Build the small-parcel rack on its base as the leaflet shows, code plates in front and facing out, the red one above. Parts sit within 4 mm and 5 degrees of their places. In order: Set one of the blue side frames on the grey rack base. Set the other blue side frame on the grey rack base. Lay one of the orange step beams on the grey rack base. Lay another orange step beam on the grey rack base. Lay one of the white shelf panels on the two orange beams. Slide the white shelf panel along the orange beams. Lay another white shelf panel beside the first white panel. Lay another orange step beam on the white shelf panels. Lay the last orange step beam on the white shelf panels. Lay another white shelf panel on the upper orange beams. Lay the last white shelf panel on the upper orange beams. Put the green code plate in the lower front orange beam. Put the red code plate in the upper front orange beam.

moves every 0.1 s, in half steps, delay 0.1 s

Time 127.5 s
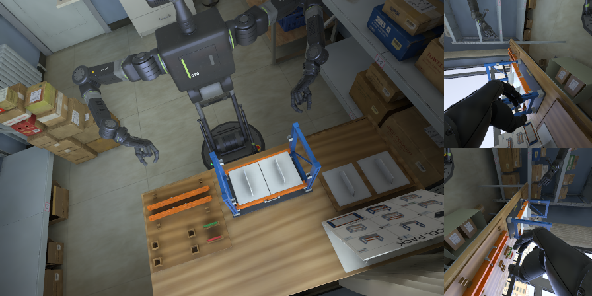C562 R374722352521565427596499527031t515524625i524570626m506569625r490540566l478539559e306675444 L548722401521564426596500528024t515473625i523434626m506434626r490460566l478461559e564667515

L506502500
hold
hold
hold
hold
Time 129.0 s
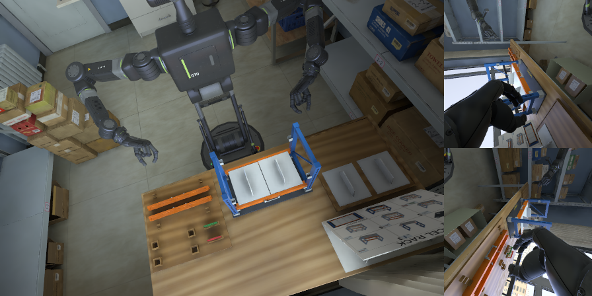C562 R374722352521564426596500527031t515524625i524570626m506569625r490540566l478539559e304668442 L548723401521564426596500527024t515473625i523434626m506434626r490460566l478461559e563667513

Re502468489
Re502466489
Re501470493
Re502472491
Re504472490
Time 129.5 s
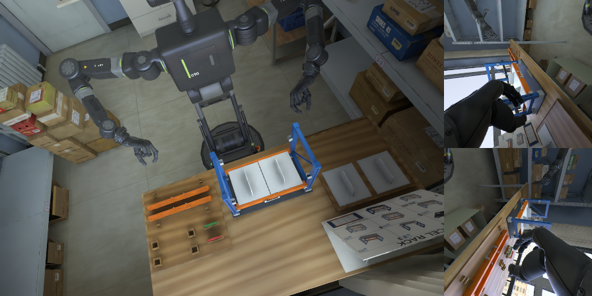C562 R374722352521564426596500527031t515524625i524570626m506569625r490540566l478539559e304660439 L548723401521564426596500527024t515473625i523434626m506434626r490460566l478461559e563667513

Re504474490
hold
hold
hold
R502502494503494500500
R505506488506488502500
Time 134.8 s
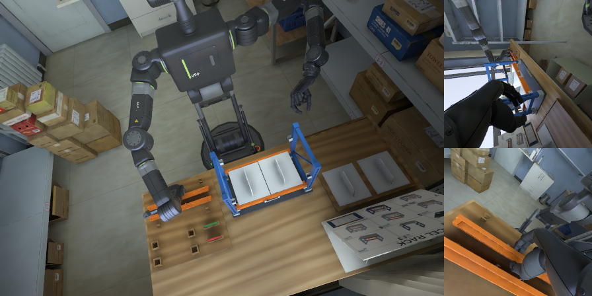C562 R398757318498600499472500596018t515531624i524563625m507563625r490540563l479539556e379688360 L548723400521564426596501527024t515473625i523434626m506434626r490460566l478461559e562667514

R498478499t501511497r500500497l500500498
R499464502
R502452507500506500500r500501497l500501498
R507446514500512500500
R516444524500522500500e462472501
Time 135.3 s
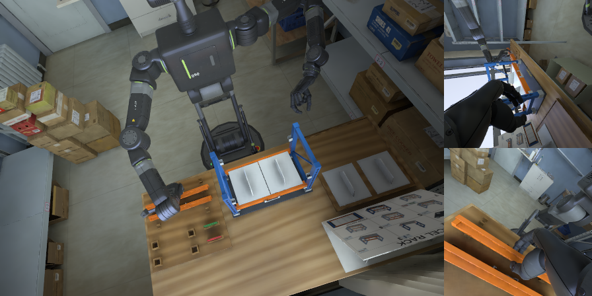C562 R399751318497600499473500596018t515530624i524563625m507563625r490540559l479540553e375685360 L548723400521564426596501527024t515473625i523434626m506434626r490460566l478461559e562667514

R524446537500532500500m499496498r500501499l500501499e456466501
R532454549500542500500e449474506
R538458554501548498500e444484512
R539460558501552498500m500496499r500501499l500501499
R539458558501554498500
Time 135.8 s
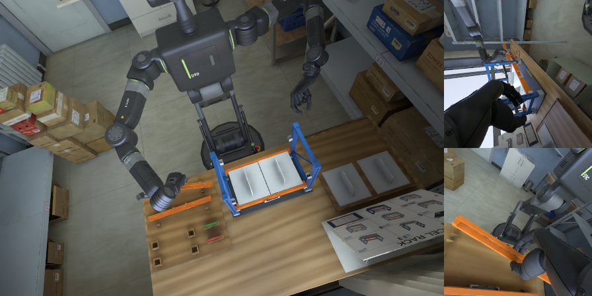C562 R406739328497600499502501600018t515531624i524563625m506564625r490541557l478541551e364678361 L548723400521564426596501527024t515473625i523434626m506434626r490460566l478461559e563667514

R541458560501554498500
R541462560501552498500r499501499
R541462560501552498500
R542460558503554497500
R542460558503554497500
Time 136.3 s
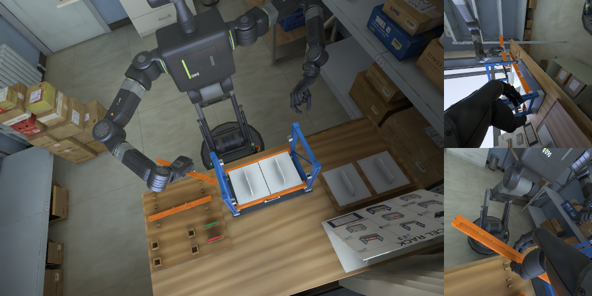C562 R416729342497600500546501589018t514531624i524563625m506564625r490543556l478542551e350677366 L548723400521564426596501527024t515473625i523434626m506434626r490460566l478461559e562667514

R541462557501552498500
R542460558501552498500
R542460558501552498500
R542460558501554498500
R541460557500552497500
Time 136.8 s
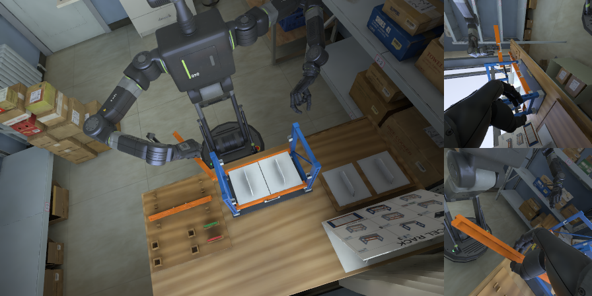C562 R427720357498600502581501559018t514531624i524563625m506564625r490543556l478542551e341675371 L548723401521564426596501527024t515473625i523434626m506434626r490460566l478461559e562667514

R541460557500552497500
R541460557501552498500
R540462554501552498500e505466497
R544466550500552500500
R551472539500552500500
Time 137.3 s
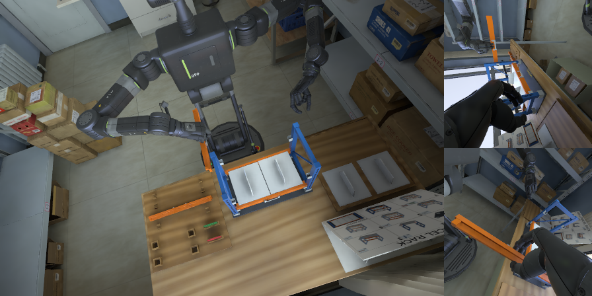C562 R438710372499600502599500517018t514531624i524563625m506564625r490543556l478542551e338669372 L548723401521564426596500527024t515473625i523434626m506434626r490460566l478461559e562667514

R558478527503552500500
R569484513501554498500
R575492502501554498500
R578496496501554498500
R579498495501552498500
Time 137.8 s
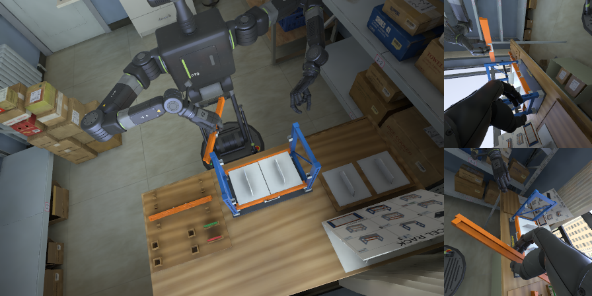C562 R454705378500600503596500471018t514531624i524563625m506564625r490543556l478542551e354662364 L548723401521564426596500527024t515473625i523434626m506434626r490460566l478461559e562666514

R579498492500552500500e619480474
R578498494500552500500e624478483
R575498491500550500500e614482491
R570496490498546499500e609486500
R556496485498538499500e582492503
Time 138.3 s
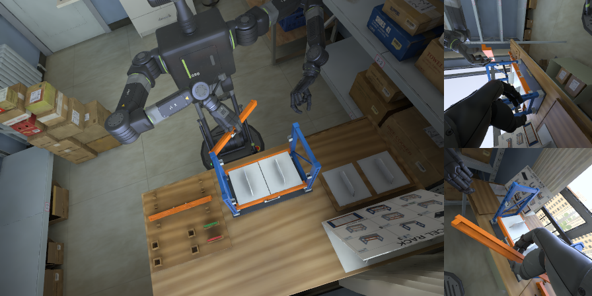C562 R475705376502600503574501432018t514531624i524563625m506564625r490543556l478542551e383658357 L548723401521564426596501527024t515473625i523434626m506434626r490460566l478461559e563666514

R540496482498526499500e559492506
R523498483500516500500
R510498485
hold
R498498496
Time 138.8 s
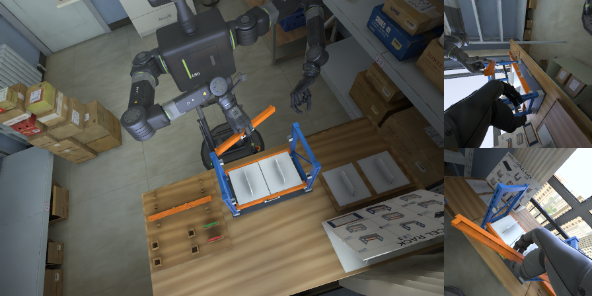C562 R485705372502600502558500418018t514531624i524563625m506564625r490543556l478542551e396656358 L548723401521564426596501527024t515473625i523434626m506434626r490460566l478461559e563666514

hold
hold
hold
R502498501497502497500
R507498498493502496500
R515498483490502494500
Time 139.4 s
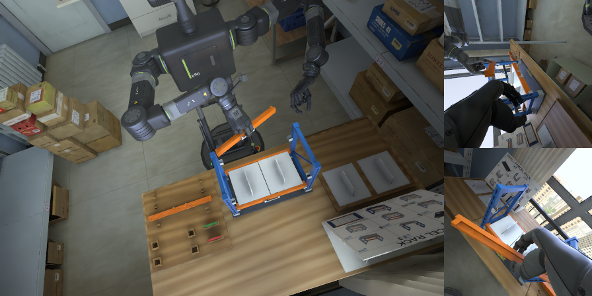C562 R485705372503600501557499418018t514531624i524563625m506564625r490543556l478542551e396656358 L548723401521564426596501527024t515473625i523434626m506434626r490460566l478461559e563666514

R520498462490504494500
R524498433490504494500
R527498412490502494500
R527498399490500494500e494510498
R527498396491500492500e498508499
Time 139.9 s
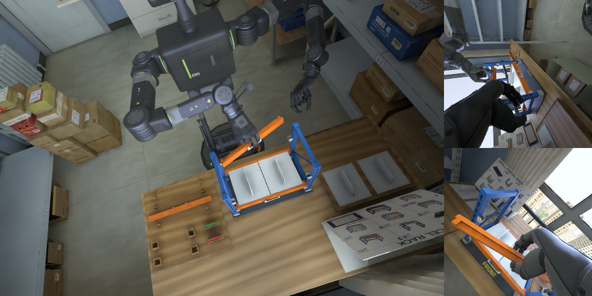C562 R492705357508599492555489417018t514531624i524563625m506564625r490543556l478542551e397658358 L548723401521564426596501527024t515473625i523434626m506434626r490460566l478461559e563666514

R527498396492502493500e507504501
R526500403491506495500
R524496418491512495500
R521496433491518495500
R518496449492524493500
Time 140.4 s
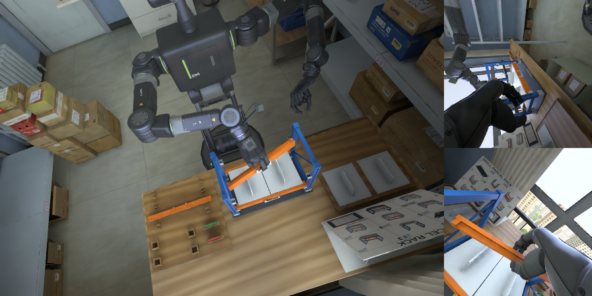C562 R499706333511598484550481415018t514531624i524563625m506564625r490543556l478542551e400660358 L548723400521564426596501527024t515473625i523434626m506434626r490460566l478461559e562667514

R515496462494526495500
R511496475494520498500
R506498484496514499500
hold
hold
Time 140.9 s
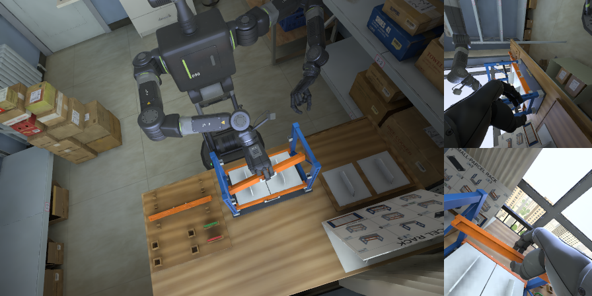C562 R502706325510597478534476409018t514531624i524563625m506564625r490543556l478542551e408662360 L548723400521564426596501527024t515473625i523434626m506434626r490460566l478461559e562667514

hold
hold
hold
R501498490498500499500
R503498481497502500500
R505498473497502500500e514496505
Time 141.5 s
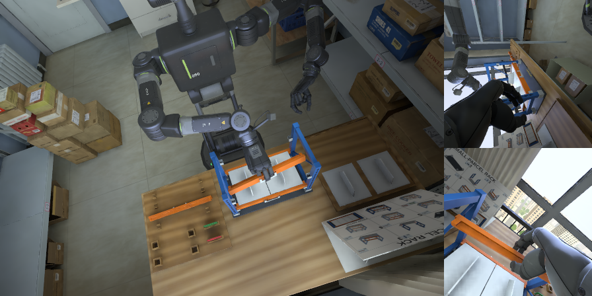C562 R502706324510597478534476409018t514531624i524563625m506564625r490543556l478542551e408662360 L548723400521564426596501527024t515473625i523434626m506434626r490460566l478461559e562667514

R508498470496502499500
R502498473
R497500482497502500500
R495498485498506499500
R499498486498508499500
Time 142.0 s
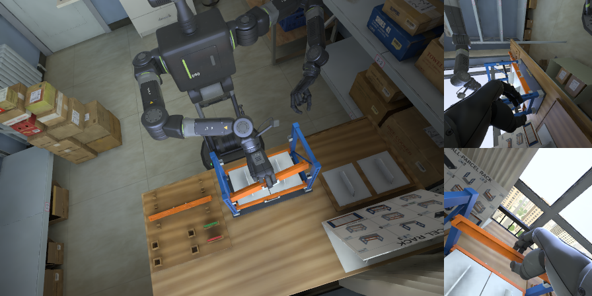C562 R504706317510596475533473409018t514531624i524563625m506564625r490543556l478542551e411662361 L548723400521564426596501527024t515473625i523434626m506434626r490460566l478461559e563666514

R502498486500510500500
R503498487500510500500t502511497i499493498m500497499
R504498490500508500500
R503498497
hold
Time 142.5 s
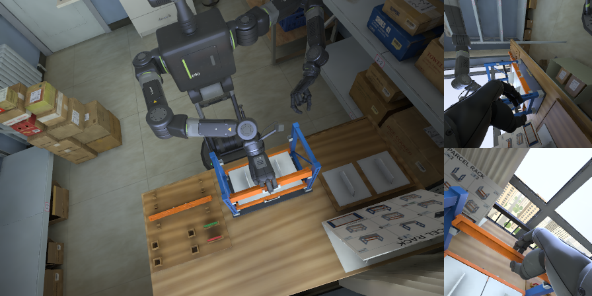C562 R505707314508596475525473407018t515531624i524563625m506564625r490543556l478542551e415663362 L548723400521564426596501527024t515473625i523434626m506434626r490460566l478461559e563666514

hold
hold
hold
R499502502
R499506502500498500500
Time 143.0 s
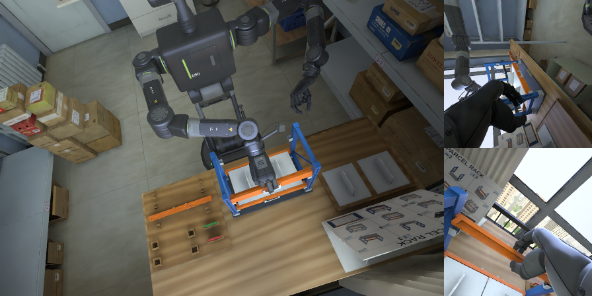C562 R505707314508596474525473407018t515531624i524563625m506564625r490543556l478542551e415663362 L548723400521564426596501527024t515473625i523434626m506434626r490460566l478461559e563666514

R497508503
R495508506
R496506507504500501500
R496502505509500502500
R497500500514500505500
